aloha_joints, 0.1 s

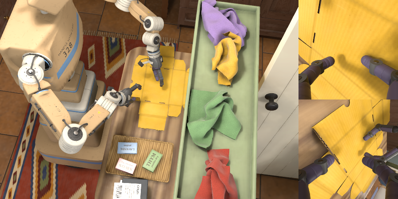R joints 79 49 -101 119 -28 -19 84, 407 -110 87, 36 61 -70, 36 61 71, 45, tips 0 -31 146, 0 31 147. L joints 65 7 -64 62 -64 -24 63, 503 11 31, 24 -43 -87, -42 76 -49, 43, tips 0 29 145, 0 -30 147. Torso joints 467. Base. Camera 581 -974 1646, -6 48 -88, 99 15 1
[1.134, 0.125, -1.115, 1.080, -1.120, -0.425, 1.106, 0.34, 0.000, 0.029, 0.145, 0.000, -0.030, 0.147, 1.377, 0.855, -1.756, 2.080, -0.494, -0.328, 1.462, 0.36, 0.000, -0.031, 0.146, 0.000, 0.031, 0.147, 0.467, 0.000, 0.000, 0.000]

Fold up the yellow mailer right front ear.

[1.111, 0.132, -1.122, 1.079, -1.086, -0.420, 1.083, 0.47, 0.000, 0.046, 0.147, 0.000, -0.030, 0.147, 1.380, 0.787, -1.744, 2.059, -0.518, -0.344, 1.493, 0.35, 0.000, -0.030, 0.146, 0.000, 0.030, 0.146, 0.467, 0.000, 0.000, 0.000]
